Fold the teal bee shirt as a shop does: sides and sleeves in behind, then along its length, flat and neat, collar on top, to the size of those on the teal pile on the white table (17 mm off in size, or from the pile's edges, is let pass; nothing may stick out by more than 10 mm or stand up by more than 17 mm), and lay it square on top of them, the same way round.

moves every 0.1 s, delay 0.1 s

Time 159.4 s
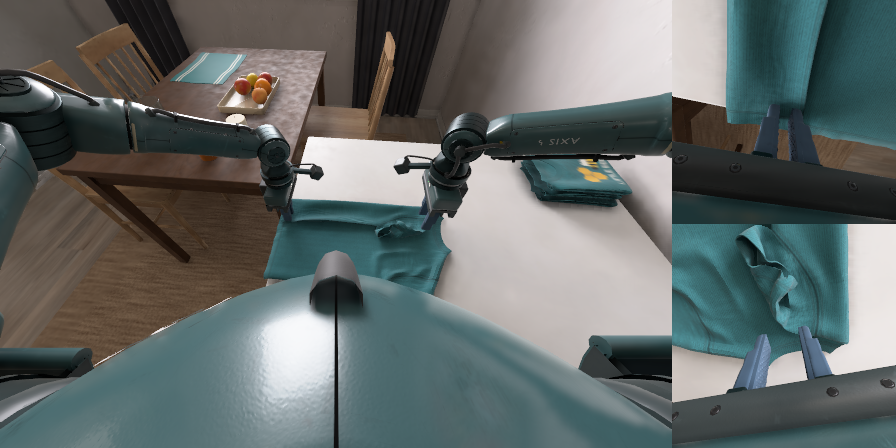C554 R551609333500600500509500600033e609526294 L468623346500600500490500400011e411534309 E500554

hold
hold
R496502502 L500500499
R492503504500501500503 L500500498500500500504
R487505507 L500499496
R485507509 L500497495500500500505
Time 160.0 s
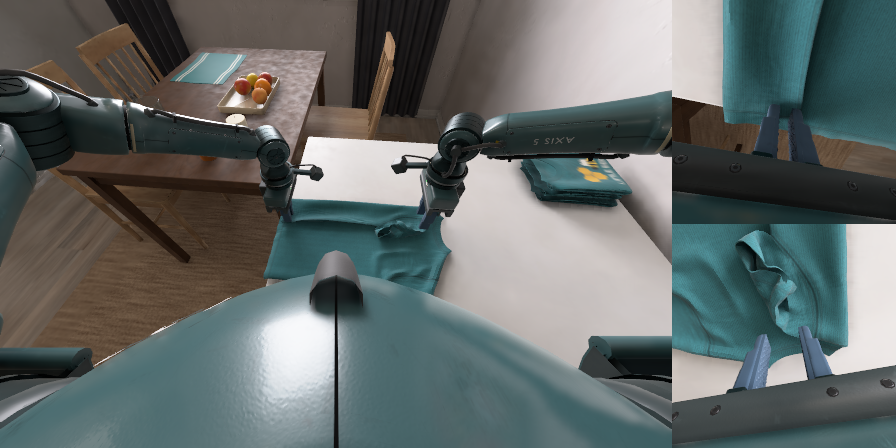C554 R548609334500600500510500599036e606526297 L468622345500600500490500400015e411534309 E500554

R484508509 L499496493
R485507509 L499496491500500500503
R489507506 L499495490
R494507503 L499494490
R497507501 L499493489
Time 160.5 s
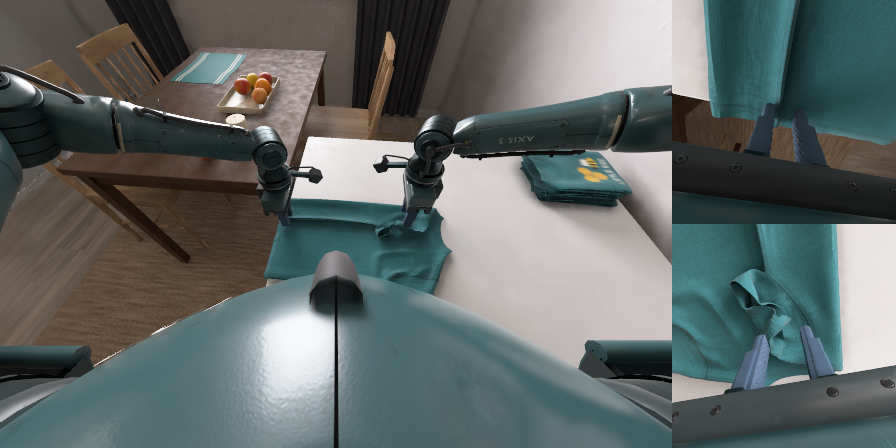C554 R541614338500600500510500599036e599529302 L468620341500600500490500400021e408532307 E500554

R499507500 L499492488500500500503
R499507500 L499491488e495492497
R499506500 L499490487e494489496
R499506500 L499489486
R500506500 L499488485499500500504
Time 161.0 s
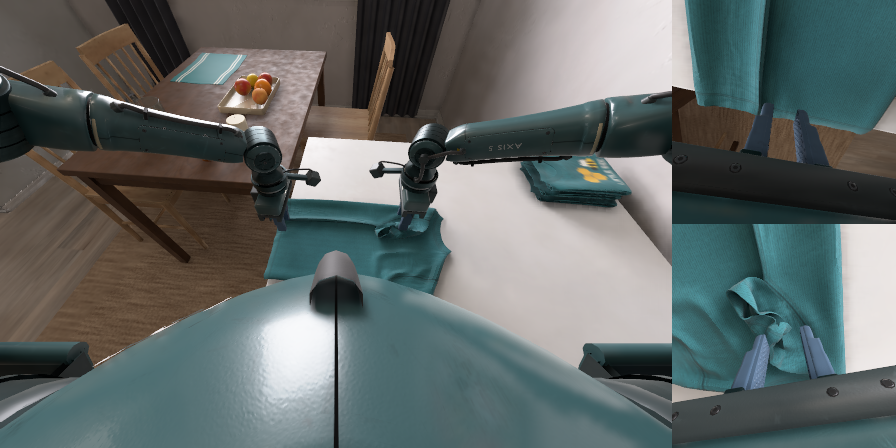C554 R540617338500600500510500599036e598531303 L467615334500600500490500400024e405527305 E500554

R500505500 L498486484
R500505500 L498486483
R500505500 L499486484
R500504500 L499487485
R500503500 L499490488
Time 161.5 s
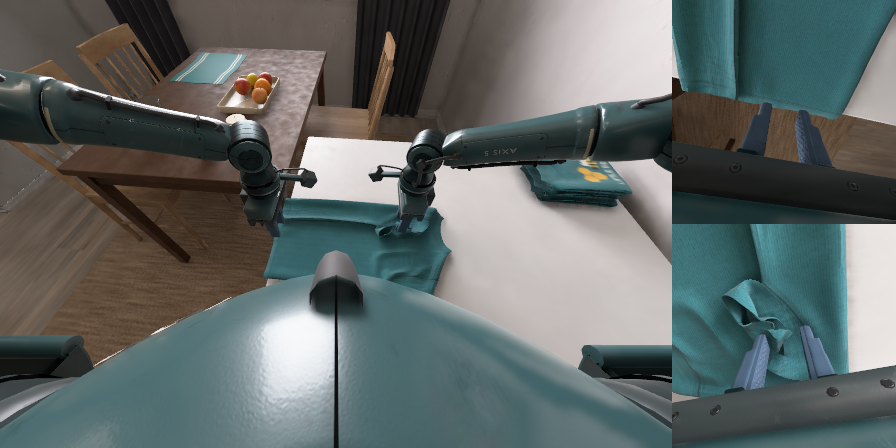C554 R540620338500600500510500599036e598532303 L466608325500600500490500400028e400523302 E500554

R500502500 L499493491500500500503
L500496495
hold
hold
hold
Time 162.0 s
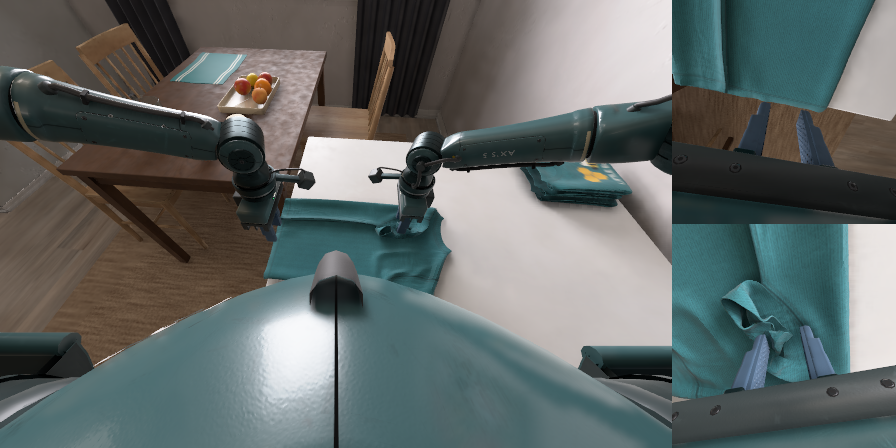C554 R540621338500600500510500599036e598533303 L466605322500600500490500400031e399522301 E500554

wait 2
R499500500500499500495
R499500499500499500489
hold
R499500499500501500483
hold
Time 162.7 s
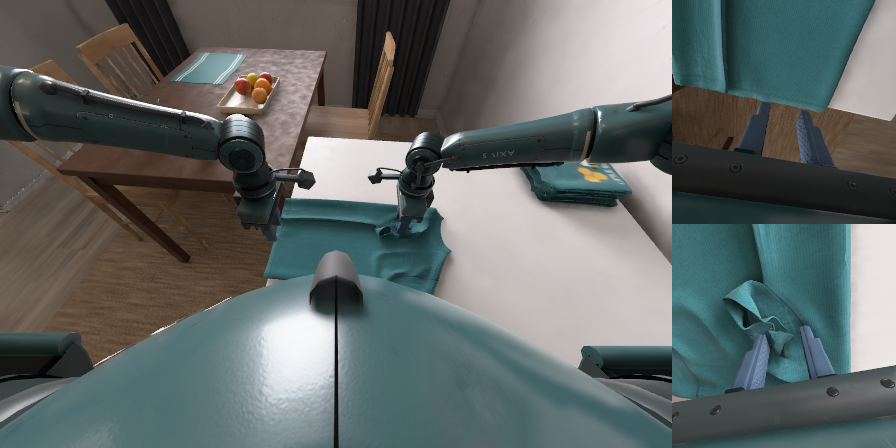C554 R539621338500600500510500600030e597533303 L466605322500600500490500400031e399522301 E500554

R499500499500500500482
hold
R499500500
R499500500500500500494
R500500500500500500494
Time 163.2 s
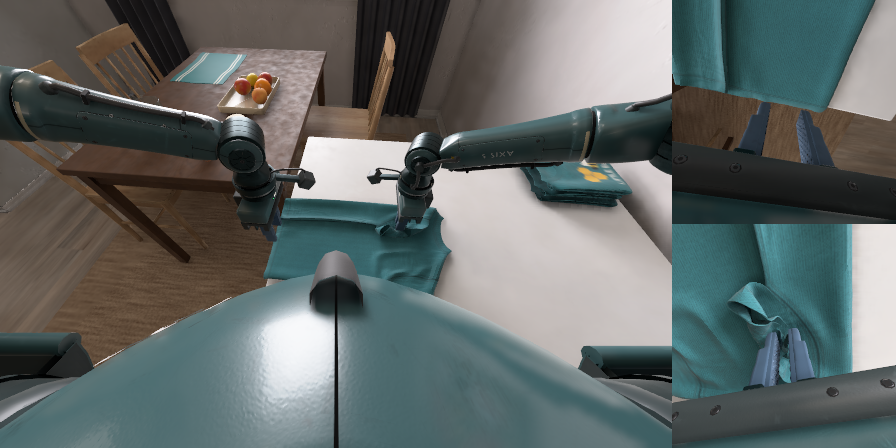C554 R539621338500600500510500600008e597533304 L466605322500600500490500400031e399522301 E500554

hold
hold
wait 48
R500498499501500500500
R500495498503500500500
R500492496505500499500
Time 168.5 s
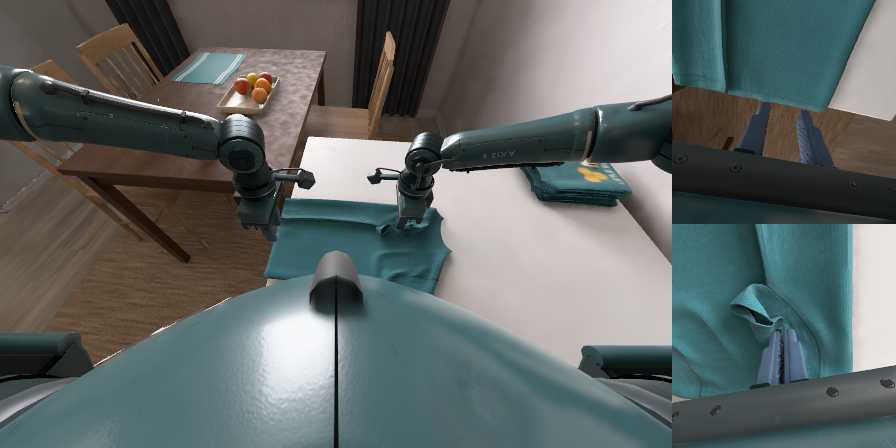C554 R539620337500600502510498599004e598532303 L466605322500600500490500400031e399522301 E500554

R500490494506500499500
R500491493507500499500e505490496
R500492493508500499500e504489496
R500495491509500499500
R500498490509500499500
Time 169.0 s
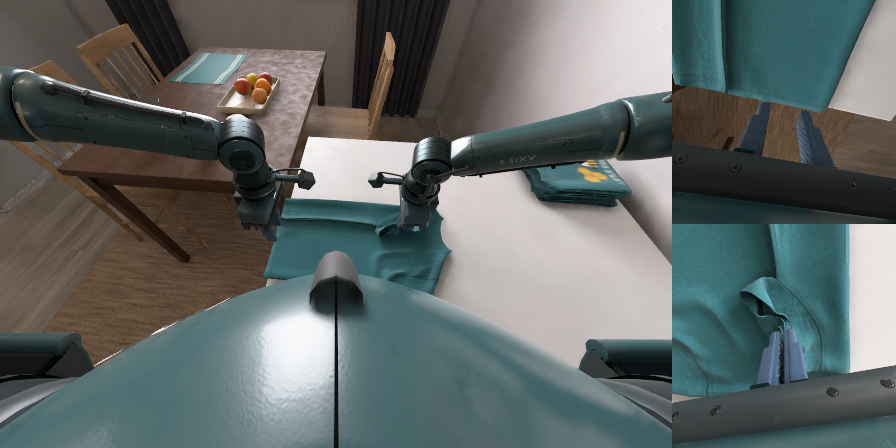C554 R539615334502599515510485598004e600527301 L466605322500600500490500400031e399522301 E500554

R500500489509500499500
R500501488509499499500
R500503488509499499500
R500504488510500499500
R500504488510500499500
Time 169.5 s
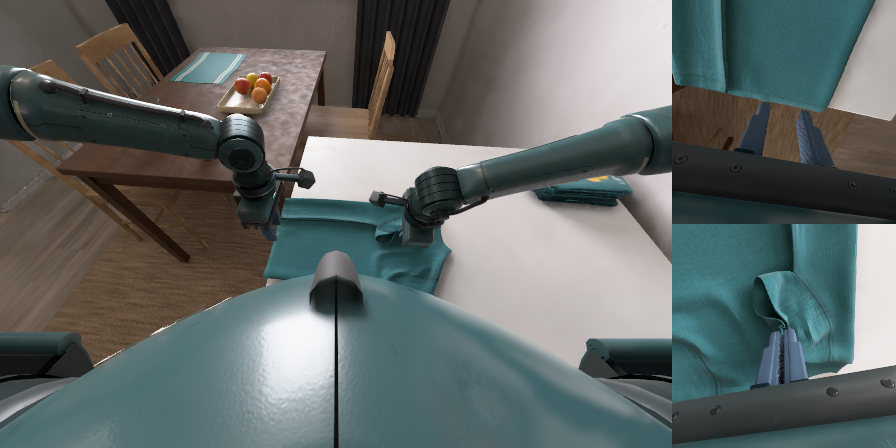C554 R539616328504595532509468594004e602527300 L466605322500600500490500400031e399522301 E500554

R500505488509500499500
R500506490508500499500
R499506492508500499500
R499504494506500500500
R499503496504500500500
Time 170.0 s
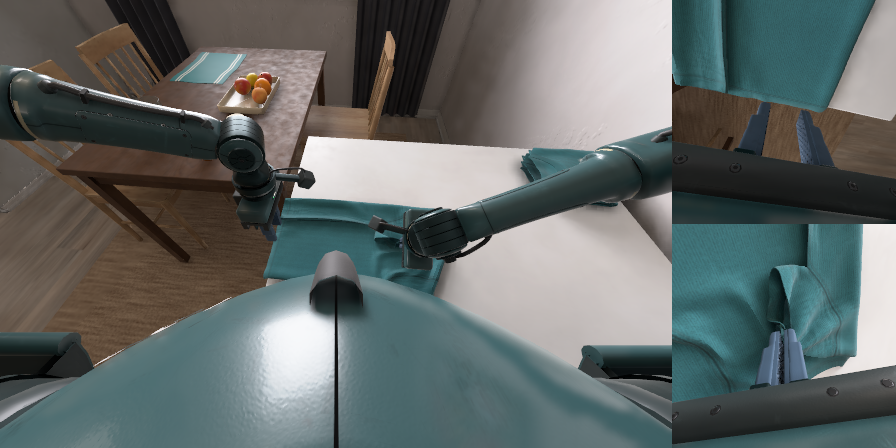C554 R539618322505588548509452587004e602534300 L466605322500600500490500400031e399522301 E500554

R500502498
R500501499
hold
hold
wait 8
R500501500498500500500
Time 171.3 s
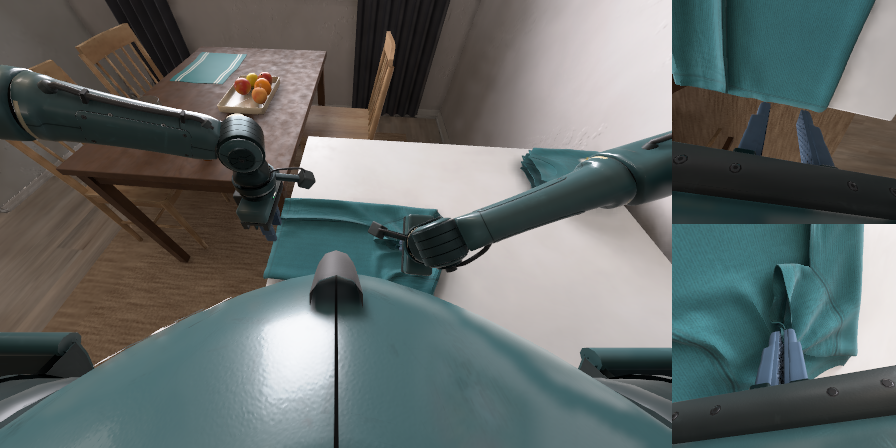C554 R539619322505587549509450586004e602535301 L466605322500600500490500400031e399522301 E500554

R500502500496500501500e504500498
R500503500492500501500e508503495
R501504499489500501500
R500503500488500501500
R500502500487500501507
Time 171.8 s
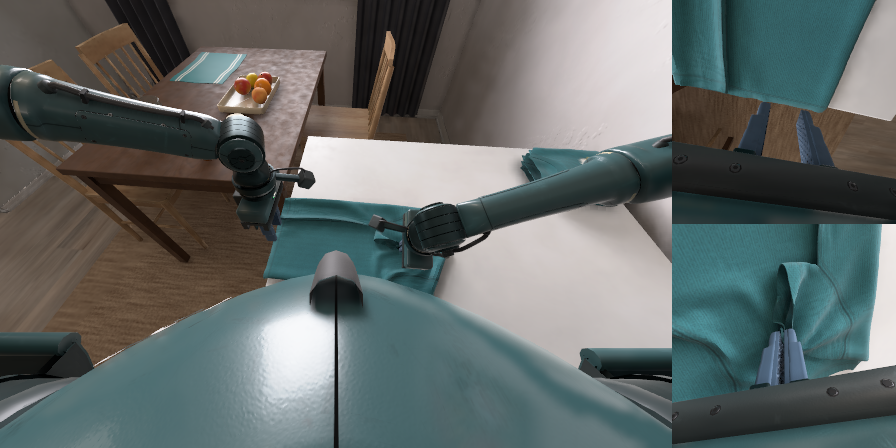C554 R539620322503594535509465593004e604534299 L466605322500600500490500400031e399522301 E500554

R500502500486500501500
R500501500486500502514
R500500500487500502500
R500500499489500501509
R499500499491500501500
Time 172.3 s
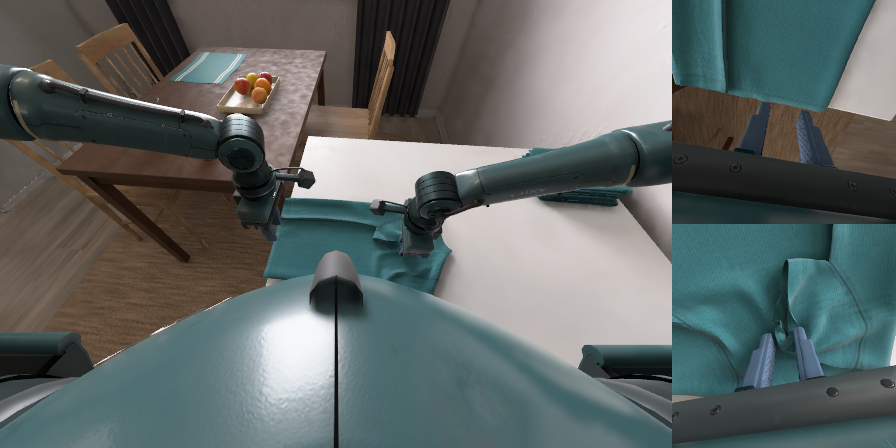C554 R539621321501599511509489599028e603532299 L466605322500600500490500400031e399522301 E500554

R499500499494500501500
R500500499497500500500
hold
hold
R500501498499500500500
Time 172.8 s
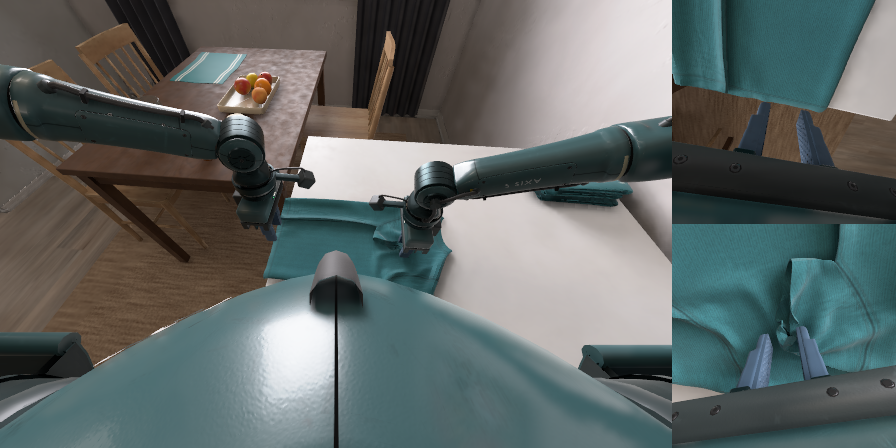C554 R539621321501600505510495599028e603532299 L466605322500600500490500400031e399522301 E500554

R501501495
R501500491498500500500
R501500488496500500500
R501500486
R501500485
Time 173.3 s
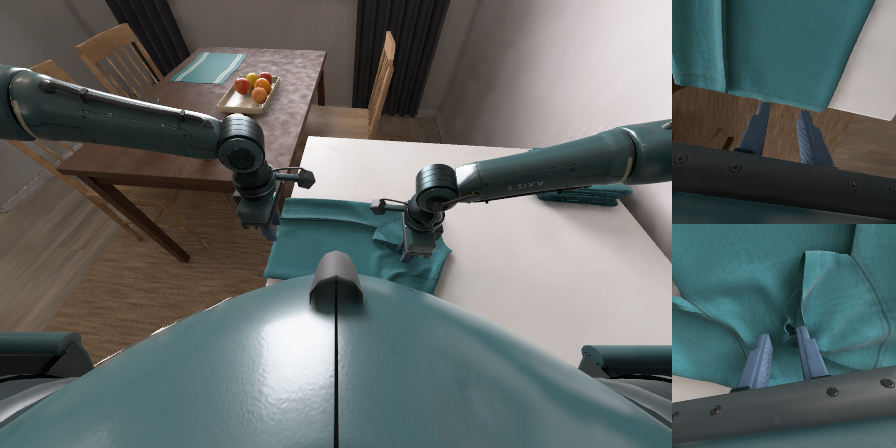C554 R539621317500600501509499600028e604533299 L466605322500600500490500400031e399522301 E500554

R501499485499500501500
R501497487e503496497
R503495489
R504492491
R506489493
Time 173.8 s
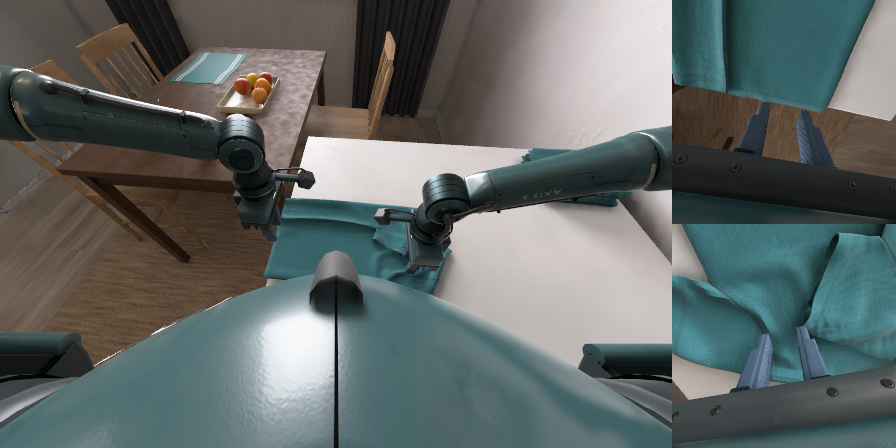C554 R540620310500600500510500600028e606532297 L466605322500600500490500400031e399522301 E500554

R507487494
R507486493
R507486493
R507487493
R506489493500500500503
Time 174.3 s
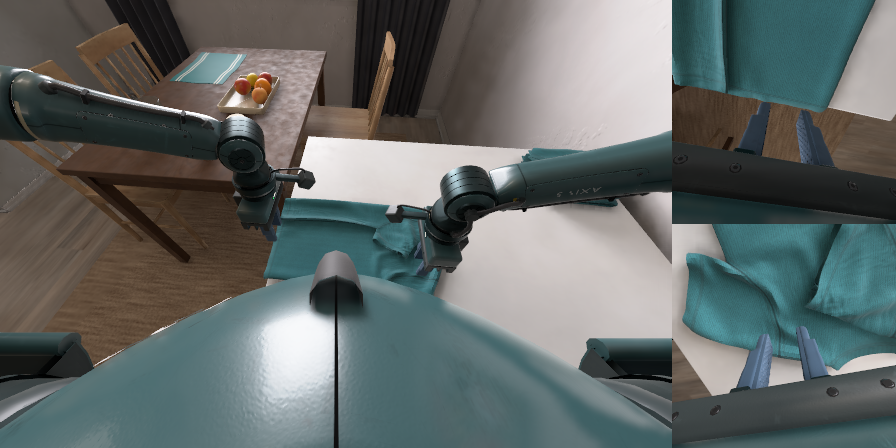C554 R545612305500600500509500600028e613528291 L466605322500600500490500400031e399522301 E500554

R506489493
R506489492
R506489492
R505489491
R505488491
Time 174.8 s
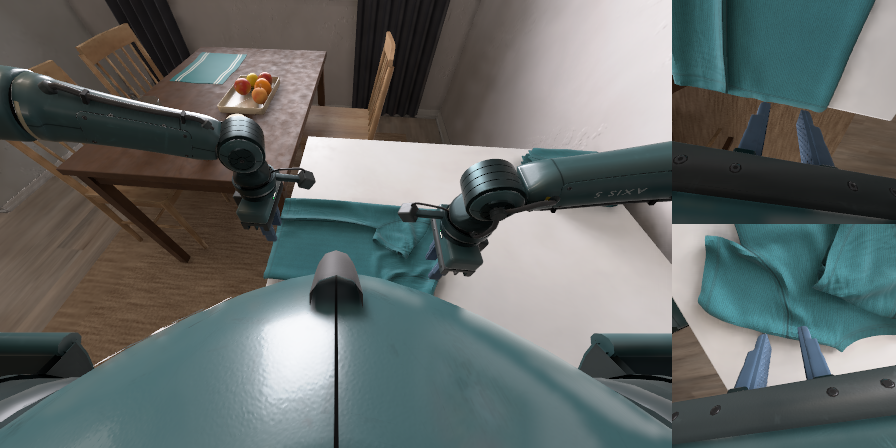C554 R548606301499600500509500600031e617526285 L466605322500600500490500400031e399522301 E500554

R506489492500500499503
R506490492
R505491493
R503493494
R502495496
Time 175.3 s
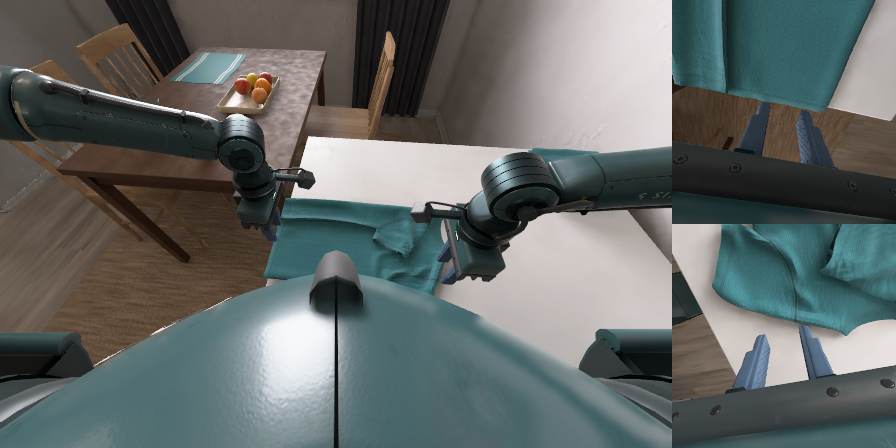C554 R550600297500600500509500600034e620524280 L466605322500600500490500400031e399522301 E500554

R501498498
hold
R500500500
hold
B499500500
B491502498
B476504495
R500499498 B461506492
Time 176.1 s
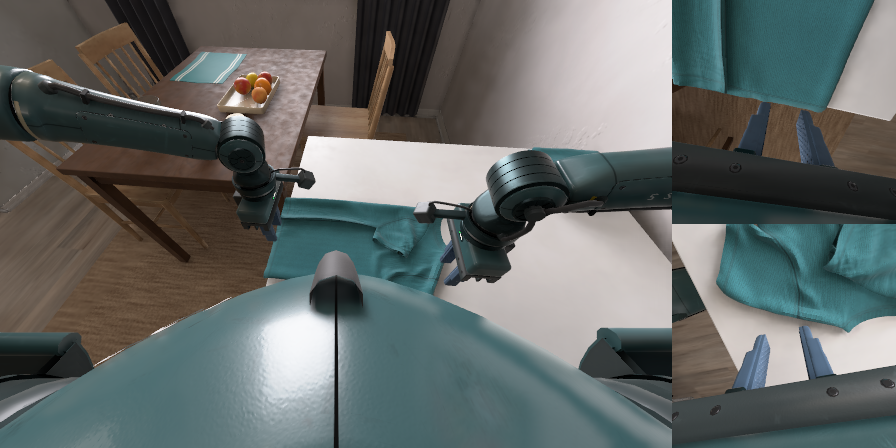C554 R551600296500600500509500600034e620524276 L466605322500600499490499400031e399522299 E500554

B452508490
B451509490
B457507491
B471505494
B487502497
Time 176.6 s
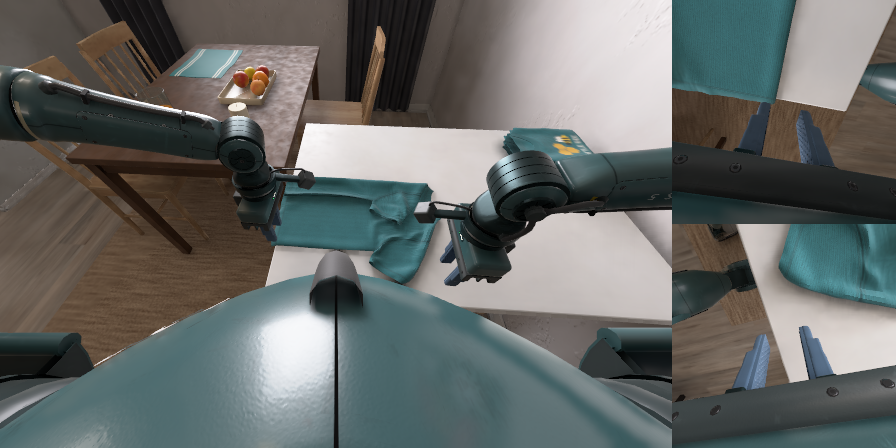C554 R551600297501600500509499600034e621524279 L466605322500600500490500400031e399522301 E500554

hold
hold
hold
hold
hold
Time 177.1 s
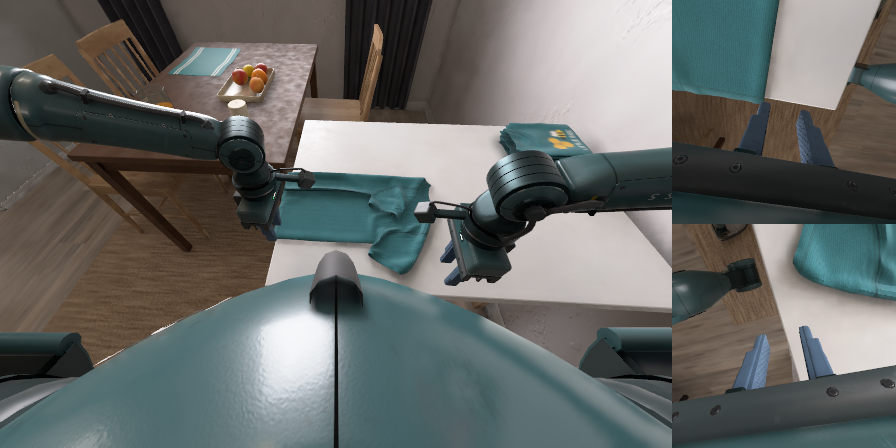C554 R551600296500600500509500600034e621524279 L466605322500600500490500400031e399522301 E500554

hold
R498503502 L500502502
R495506505 L499505504
R491509508500499500500 L499509507500499500500
R489511510 L499511510
R488514512500499500500 L499513511500499500500
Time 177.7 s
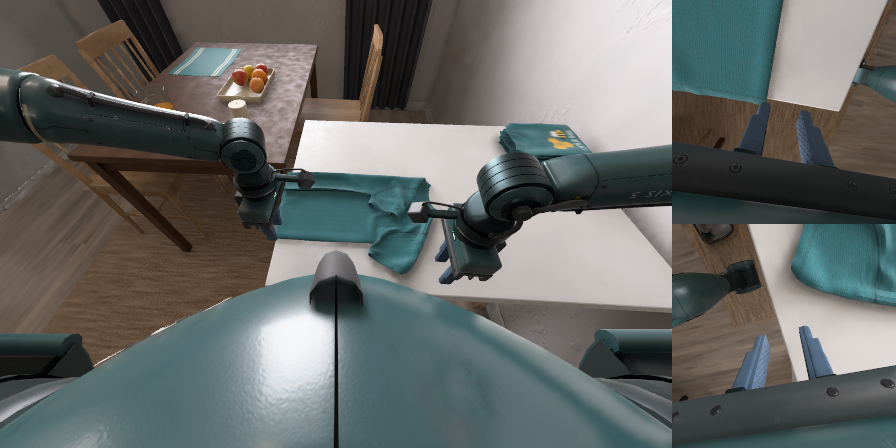C554 R549602298500600500509500600034e618525283 L466607324500600500491500400031e400523302 E500554

R487515513500499500500 L499514512500499500500
R486515513500499500500 L498514512500498500500
R486515513 L498514512
R487514513500499500500 L499513511500499500500
R488513511500498501500 L499511510
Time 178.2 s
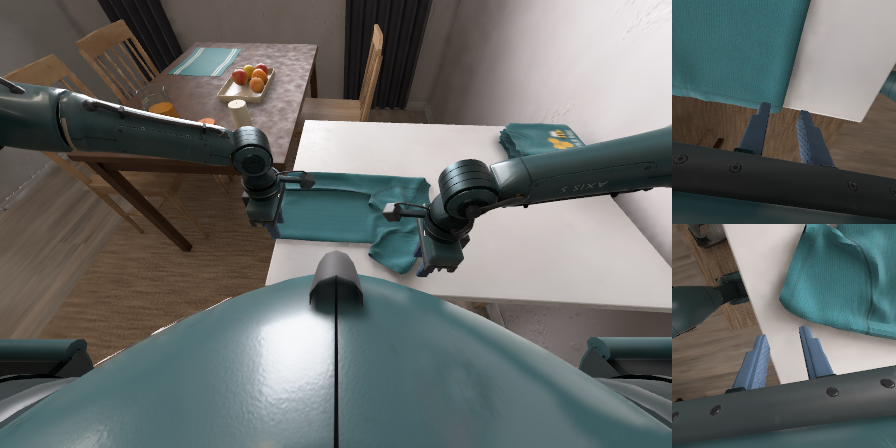C554 R541610305501600500507500600034e610528293 L465614330500600500493500400031e402528304 E500554

R491510508 L499509508501499500500
R494506506 L499506506
R497503503 L500503503
R499501501
L500500500
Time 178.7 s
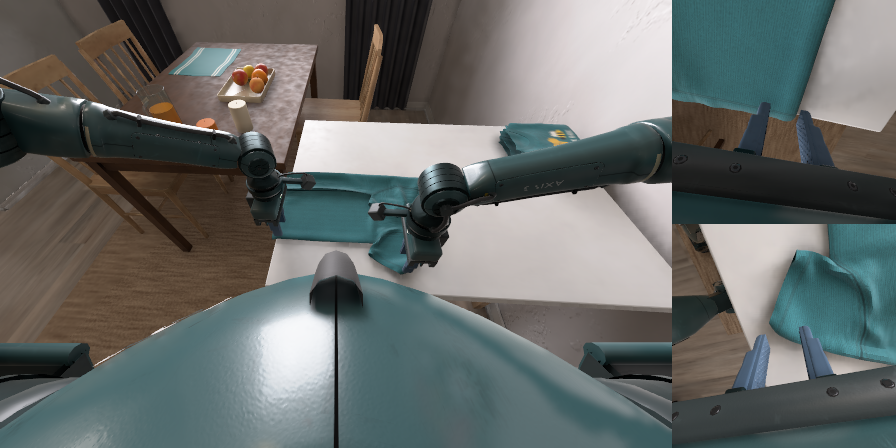C554 R537615309500600500506500600034e605531298 L465619334500600500495500400031e403531305 E500554

hold
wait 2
R500502500 L500501500
R499505500 L500503500
R499508500 L500505500
R499510501e494503504 L500507500
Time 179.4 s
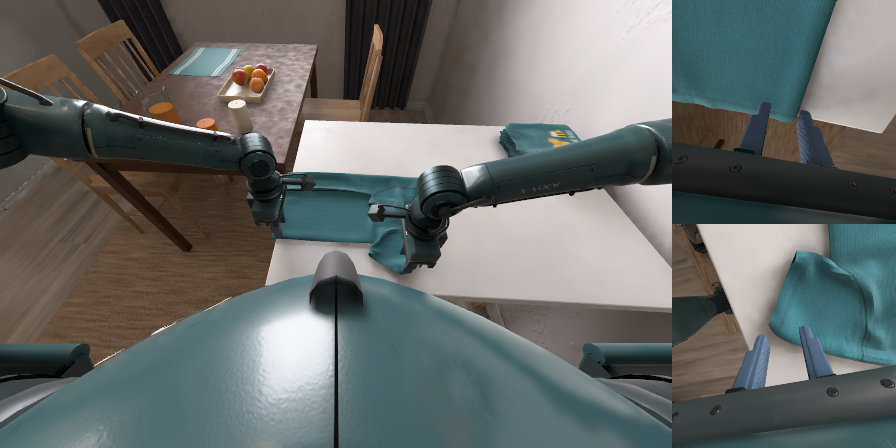C554 R537617309500600500506500600034e605532298 L464620334500600500495500400031e403531305 E500554

R498512501 L500507500
R498512501 L500507500
R499511500 L500507501
R499510500 L499507501e502502501
R498509500 L499506500e502499501
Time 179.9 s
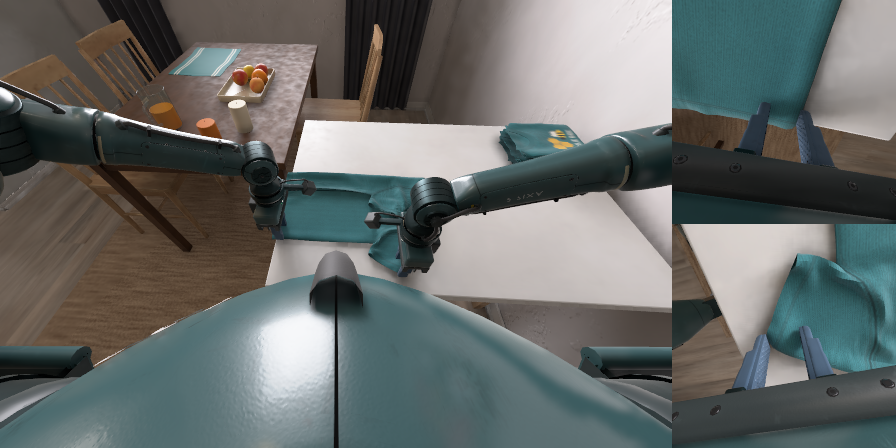C554 R536623310500600500506500600034e603534300 L464624334500600500495500400031e404533306 E500554

R499506501500500500497 L500503500
R499502501500500500496
R500502500 L500502500
R500502499500500500503
hold
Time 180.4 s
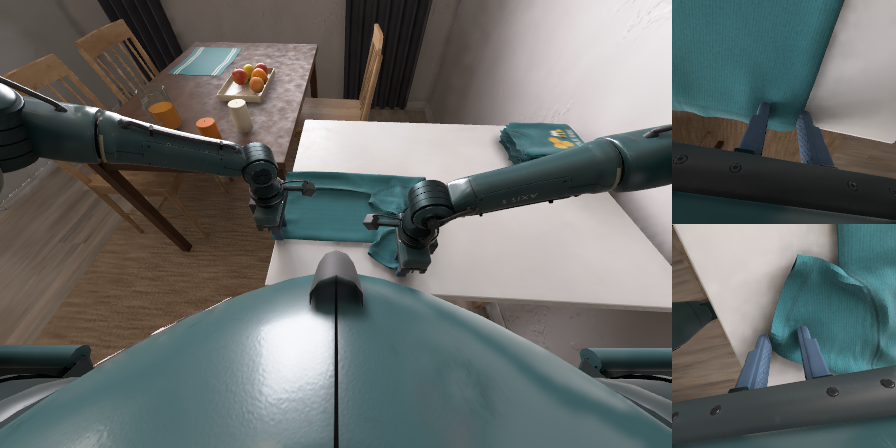C554 R535623310500600500506500600030e602535300 L464624334500600501495501400031e405532306 E500554

hold
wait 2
R500502500499500500495 L500501500499500500495
R501502500499500500490 L500501501499500500490
hold
R501502498500500500493 L500501501500500500494
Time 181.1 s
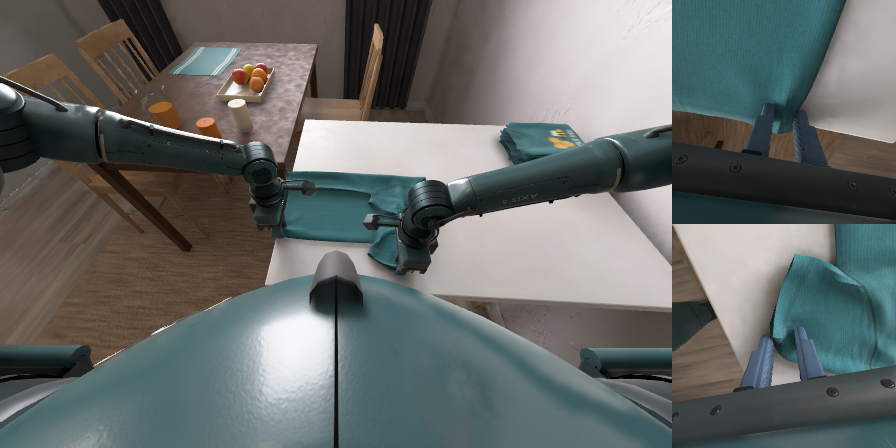C554 R535623310500600500506500600024e602535300 L464624335500600500495500400021e405532306 E500554

hold
R501502499499500500494 L500502501500500500495
R501502499 L500502502
hold
R501502499
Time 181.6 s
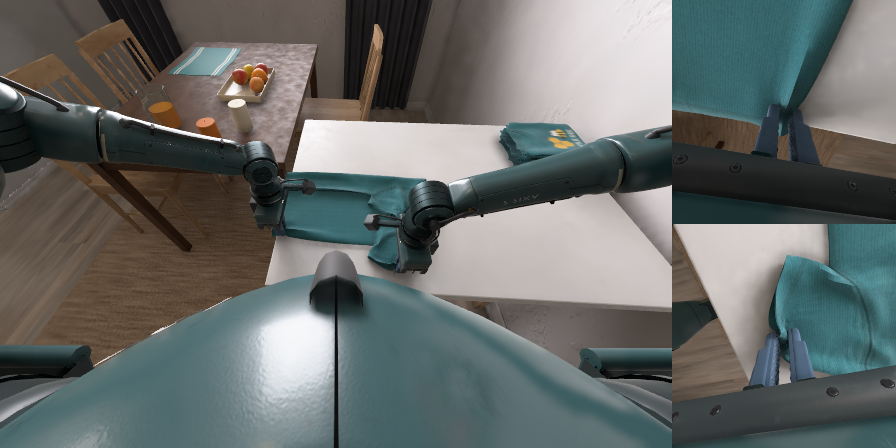C554 R536623310500600500506500600012e602535300 L464624335500600501495501400011e405533306 E500554

R501502499499500500494 L500501501499500500494
R501502499499500499494 L500501501499500500494
L500502500500500500500
R501502499500500500500
hold
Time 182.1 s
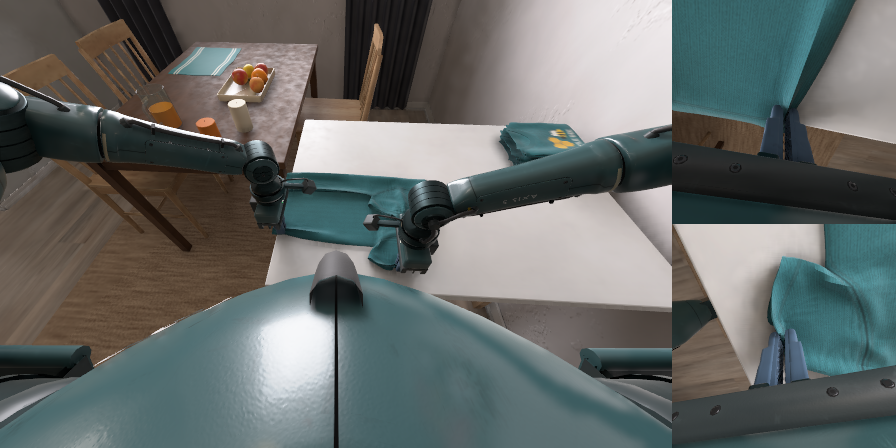C554 R536623310500600500506500600005e602535300 L464624336500600500495500400004e405533306 E500554

R501502499500500500490
hold
hold
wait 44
R501498499 L500500500
R501494500 L500499500
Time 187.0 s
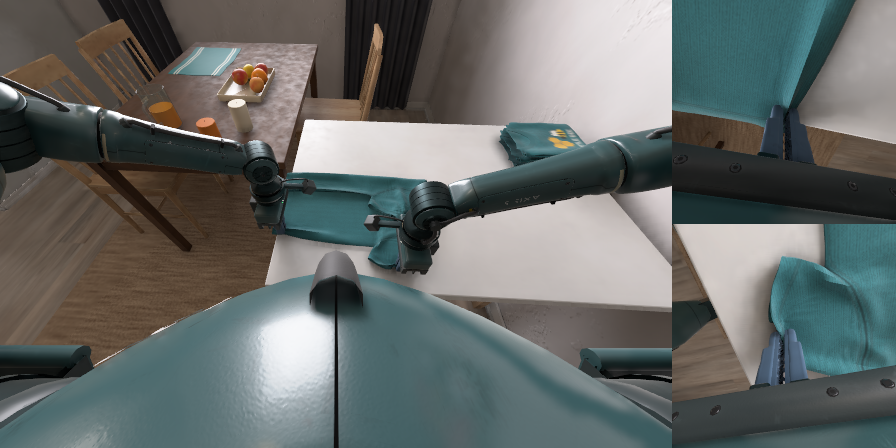C554 R536623310500600501506499600004e603535300 L464624336500600500495500400004e405533306 E500554

R501489502 L500497500
R502485503 L500495501
R503482503499500500500e502488497 L500494502
R502482505e504485497 L500494502
R502482506 L500494503
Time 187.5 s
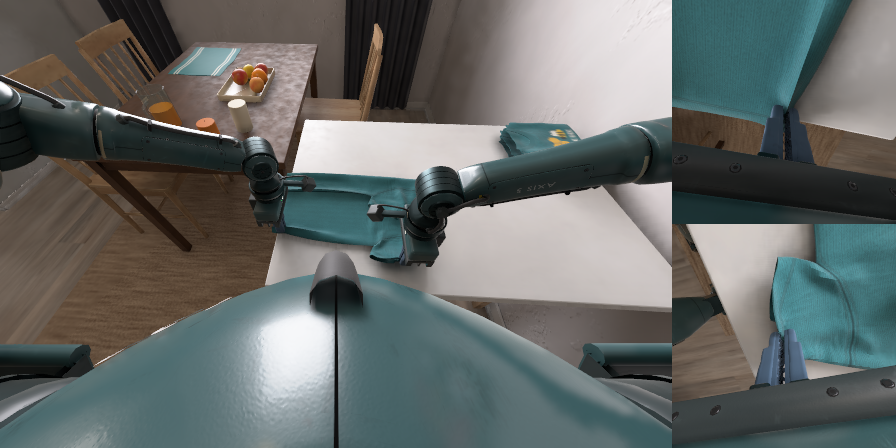C554 R537616311500600500506500600004e604530298 L464622336500600500495500400004e405532306 E500554

R502484507 L500495503
R501484509 L500495503
R501484511 L500496503
R502484513 L500496504
R501485514 L501497504
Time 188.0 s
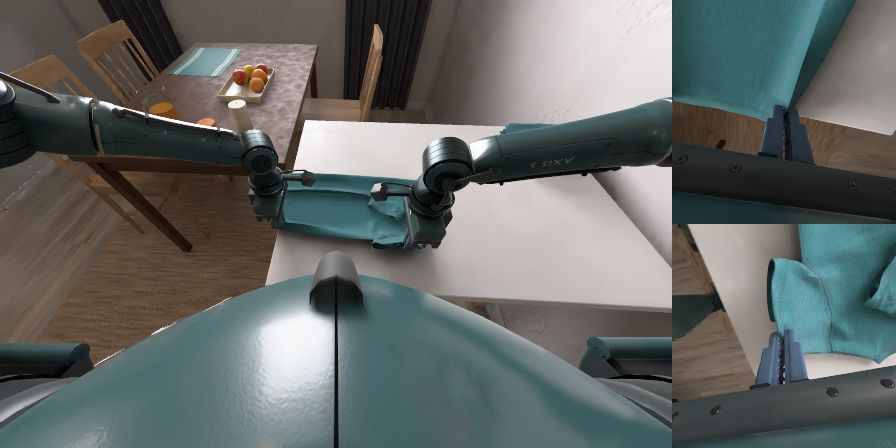C554 R538606317500600500505500600004e606526297 L464619338500600500495500400004e405531306 E500554

R501486516 L501497505
R501487517 L500497505
R501490516 L500497505
R501492516 L500498505499500500500
R501492517 L500498505498500500500
